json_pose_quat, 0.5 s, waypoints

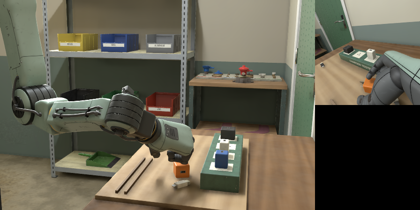R 520 -23 880, -20 68 -70, 96 28 0, 30, tips 19 22 149, 19 91 150, 8 52 89, -13 48 79. Base. Camera 641 -974 1201, -16 97 -20, 99 16 1
{"arm": {"position": [0.520, -0.023, 0.880], "rotation": [0.307, -0.554, -0.739, -0.231], "gripper": 0.030, "thumb": [0.019, 0.022, 0.149], "index": [0.019, 0.091, 0.150], "middle": [0.008, 0.052, 0.089], "ring": [-0.013, 0.048, 0.079]}, "base": [0.000, 0.000, 0.000]}

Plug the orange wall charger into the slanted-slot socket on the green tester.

{"arm": {"position": [0.520, -0.022, 0.866], "rotation": [0.304, -0.555, -0.740, -0.228], "index": [0.019, 0.090, 0.150], "middle": [0.008, 0.053, 0.090]}}
